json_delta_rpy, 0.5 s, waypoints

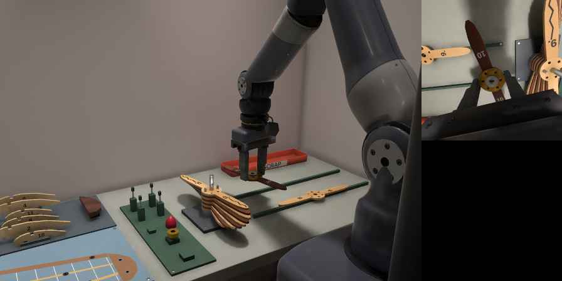R 485 -18 93, 0 0 -100, -17 98 0, 49. Base. Camera -277 539 476, 83 -47 -30, -50 -87 0

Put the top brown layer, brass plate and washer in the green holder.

{"arm": {"position": {"x": 0.5, "y": -7.2, "z": -54.0}, "rotation": {"roll": -0.1, "pitch": -0.2, "yaw": 0.0}, "grip": 0.39}, "base": {"forward": -0.1, "left": 0.2, "turn_left": 0.0}}
